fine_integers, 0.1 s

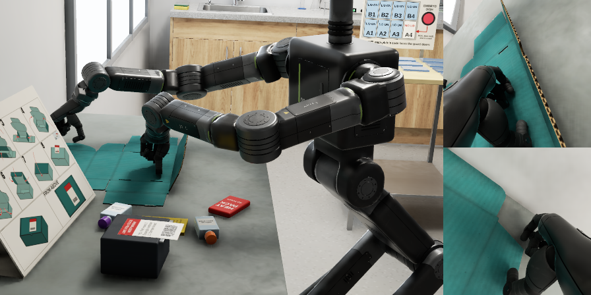R 648 -439 855, -6 3 -100, 88 -47 -7, 31, tips 15 15 107, 16 78 108, 6 44 74, -10 40 66, -21 39 59. L 455 -148 849, 8 0 -100, 31 95 2, 30, tips 16 -16 107, 16 -77 106, 6 -44 75, -10 -40 66, -21 -39 60. Base. Camera 1033 1540 1490, -39 -87 -30, -92 40 4
64769,-43937,85515,-26460,-15789,521,3087,1535,1521,10710,1583,7841,10755,614,4374,7382,-970,3997,6591,-2090,3919,5944,45513,-14769,84855,4884,30222,187,2973,1604,-1563,10690,1623,-7704,10603,615,-4368,7469,-956,-3993,6615,-2150,-3920,5993,0,0,0

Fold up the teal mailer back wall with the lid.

64266,-43465,84959,-26441,-15774,508,3117,1535,1475,10693,1558,7899,10743,613,4373,7371,-978,4004,6647,-2064,3918,5962,45600,-14555,83374,4894,30273,397,3258,1595,-1527,10770,1520,-8081,11047,616,-4369,7479,-954,-3987,6609,-2094,-3924,6026,6,-7,-2
